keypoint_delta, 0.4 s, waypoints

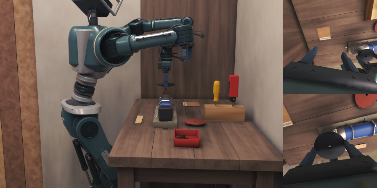R 130 281 1812, 0 100 1, -8 1 -100, 88. L 264 169 2002, 1 100 -1, -45 0 -89, 78. Base. Camera 448, 0 18 98, 100 0 0

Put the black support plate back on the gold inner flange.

R499508500501500492503500508 L500500500499501499500501499 B500501500
